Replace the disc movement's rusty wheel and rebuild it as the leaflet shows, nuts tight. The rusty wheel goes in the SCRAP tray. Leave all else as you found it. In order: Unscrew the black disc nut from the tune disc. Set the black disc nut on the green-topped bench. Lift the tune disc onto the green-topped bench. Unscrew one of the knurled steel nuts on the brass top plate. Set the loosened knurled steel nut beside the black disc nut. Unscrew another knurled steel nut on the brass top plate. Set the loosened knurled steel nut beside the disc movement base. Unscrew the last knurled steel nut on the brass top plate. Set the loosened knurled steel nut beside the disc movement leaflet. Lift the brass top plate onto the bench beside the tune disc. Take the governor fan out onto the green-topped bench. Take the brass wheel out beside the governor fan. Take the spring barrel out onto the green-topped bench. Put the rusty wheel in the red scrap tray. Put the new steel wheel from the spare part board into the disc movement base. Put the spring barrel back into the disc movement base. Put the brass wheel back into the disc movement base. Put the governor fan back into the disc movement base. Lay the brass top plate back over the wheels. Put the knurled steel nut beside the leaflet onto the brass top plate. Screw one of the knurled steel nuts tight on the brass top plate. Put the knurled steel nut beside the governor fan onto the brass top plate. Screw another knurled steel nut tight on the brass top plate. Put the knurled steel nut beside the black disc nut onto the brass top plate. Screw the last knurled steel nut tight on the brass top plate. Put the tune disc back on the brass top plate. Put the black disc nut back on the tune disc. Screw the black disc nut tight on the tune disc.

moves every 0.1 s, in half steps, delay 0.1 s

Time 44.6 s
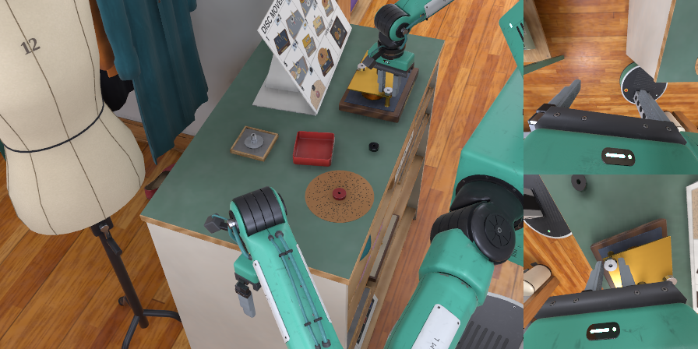C548 R556785577500600500417500555024e638704614 L478752406501600500557500582110e515737331

hold
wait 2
R503500500500454500500e496496499
R503500500500408500500
R503500500500392500500
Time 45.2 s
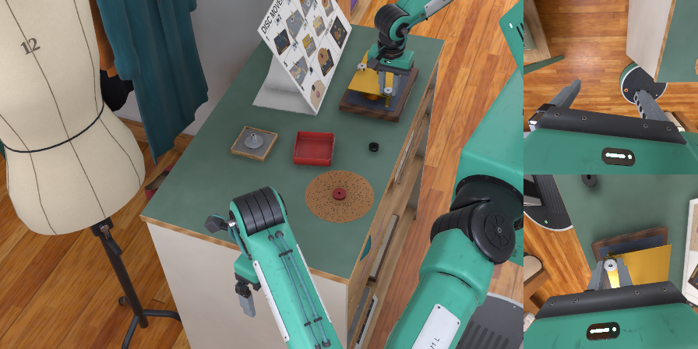C548 R556785577500600500406500533023e638704614 L478752406501600500557500582110e515737331

R503500500500392500500e497512503
R504500499499392501500
R504500499499390501500e501506501
R504500499499390501500
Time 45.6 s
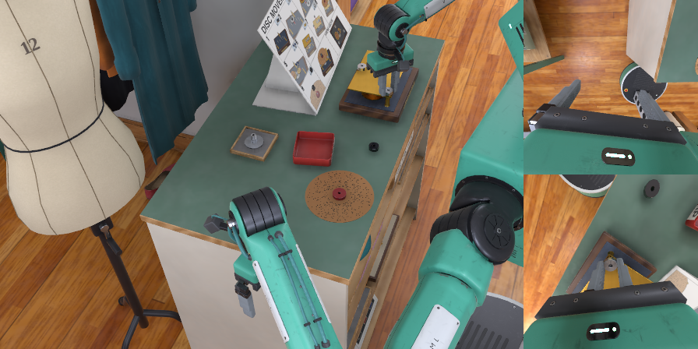C548 R555785577500600500412500453023e638706614 L477752406501600500557500582110e515737331

R506500500499390501500
R506500500499392501500e501506501
R506500500499392499500
R506500500499390499500
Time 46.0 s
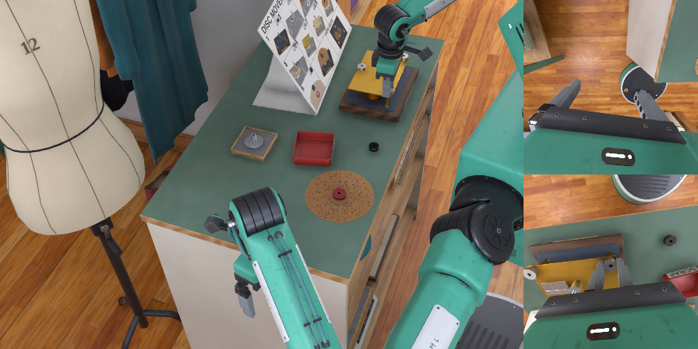C548 R555785577500600500475500403023e638707615 L477752406501600500557500582110e515737331

R507500501499390499500
R507500501497390500500e501506501
R506500503497392500500
R506500503500392500500
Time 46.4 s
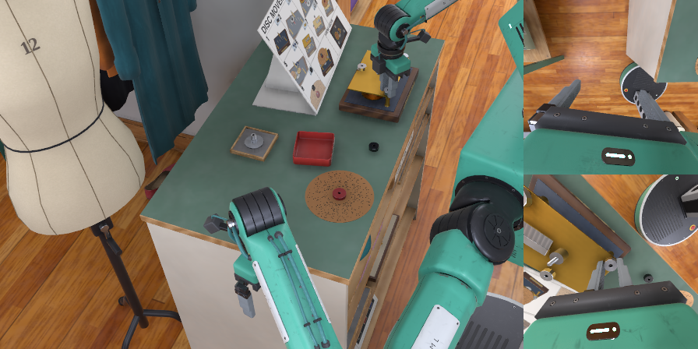C548 R555785576499600500555500417023e638709615 L477752406501600500557500582110e515737331

R506500503500390500500e497506500
R506500503500390500500
R504500504500392500500
R504500504500392500500e499506501
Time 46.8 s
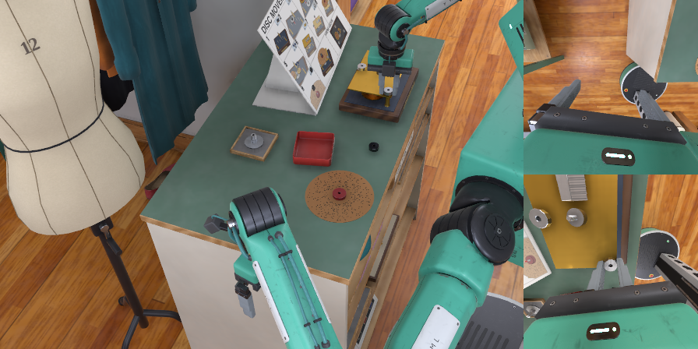C548 R555785576500600500599500485023e639711615 L478752406501600500557500582110e515737331

R504500504500390500500
R504500504500392500500
R503500506500392500500e497504500
R501500504500390500500
